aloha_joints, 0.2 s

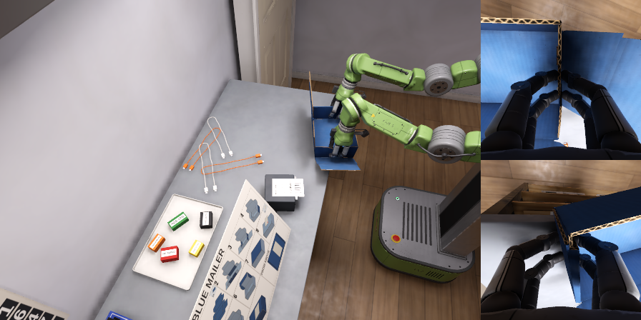R joints -5 -1 55 52 48 -113 -51, 587 -106 24, 21 21 -96, -11 98 19, 5, tips 18 -8 142, 18 13 143, -18 19 144, -18 -1 143. L joints -9 -6 66 47 42 -127 -22, 548 130 39, 10 3 -99, -25 97 0, 0, tips 19 6 148, 18 -10 148, -18 -8 147, -18 9 147. Torso joints 690. Base. Camera 579 966 1036, 27 -55 -79, -94 -32 -9
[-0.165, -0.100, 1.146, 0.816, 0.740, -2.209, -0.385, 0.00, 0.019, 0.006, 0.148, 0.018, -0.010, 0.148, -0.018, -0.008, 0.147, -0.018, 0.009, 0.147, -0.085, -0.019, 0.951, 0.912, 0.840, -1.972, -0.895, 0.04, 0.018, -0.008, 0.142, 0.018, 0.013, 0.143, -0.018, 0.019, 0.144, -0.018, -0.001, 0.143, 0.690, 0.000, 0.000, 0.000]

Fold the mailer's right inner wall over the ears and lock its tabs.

[-0.158, -0.071, 1.129, 0.786, 0.750, -2.210, -0.388, 0.00, 0.019, -0.008, 0.141, 0.018, 0.008, 0.139, -0.018, 0.008, 0.139, -0.018, -0.007, 0.139, -0.087, -0.007, 0.931, 0.897, 0.830, -1.959, -0.904, 0.00, 0.018, -0.003, 0.141, 0.017, 0.001, 0.138, -0.018, 0.002, 0.138, -0.019, 0.017, 0.134, 0.689, 0.000, 0.000, 0.000]
